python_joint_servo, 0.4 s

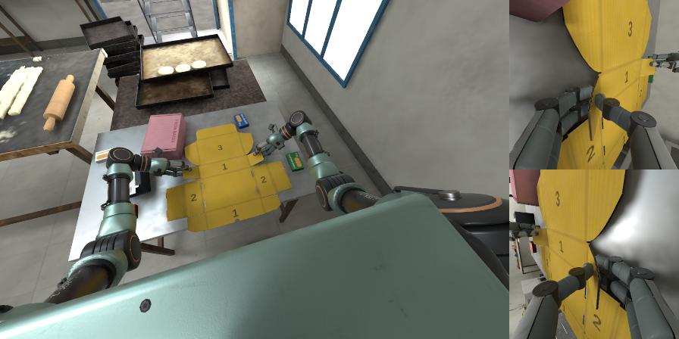R joints 26 12 64 60 -93 79, 558 -159 34, 2 76 -65, 15 -65 -75, 0, tips 0 -7 145, 12 8 146, -12 6 146. L joints 27 12 64 59 -94 79, 559 159 34, 1 -76 -65, -15 -65 75, 0, tips 0 7 145, 12 -8 147, -12 -6 146. Torso joints 731. Base. Camera 120 -19 676, 48 -14 -86, -28 -96 0
right.servo_j([0.459, 0.204, 1.125, 1.040, -1.629, 1.380])
right.gripper.move(0.000)
right.move_thumb(0.000, -0.007, 0.145)
right.move_index(0.012, 0.008, 0.146)
right.move_middle(-0.012, 0.006, 0.146)
left.servo_j([0.469, 0.203, 1.110, 1.038, -1.634, 1.370])
left.gripper.move(0.000)
left.move_thumb(0.000, 0.007, 0.145)
left.move_index(0.012, -0.008, 0.147)
left.move_middle(-0.012, -0.006, 0.146)
torso.move(0.731)
base.move(0.000, 0.000, 0.000)

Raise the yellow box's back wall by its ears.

right.servo_j([0.319, 0.278, 1.216, 1.315, -1.493, 0.832])
right.move_thumb(0.000, 0.013, 0.134)
right.move_index(0.012, -0.012, 0.137)
right.move_middle(-0.012, -0.009, 0.138)
left.servo_j([0.326, 0.278, 1.211, 1.311, -1.501, 0.829])
left.move_thumb(0.000, -0.012, 0.133)
left.move_index(0.012, 0.012, 0.137)
left.move_middle(-0.012, 0.008, 0.139)
